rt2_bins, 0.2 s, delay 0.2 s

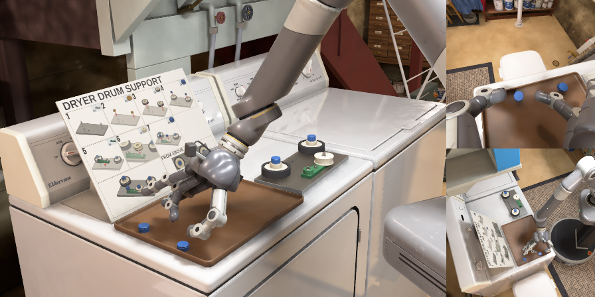R 441 426 58, -9 65 -75, 98 20 6, 51, tips 0 -38 160, 30 124 157, 0 36 162, -30 124 157. Camera -501 694 579, 88 -34 -35, -37 -93 -3

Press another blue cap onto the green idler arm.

0 128 128 128 128 128 128 168 128 128 128 128 128 128 128 128 128 128 128 128
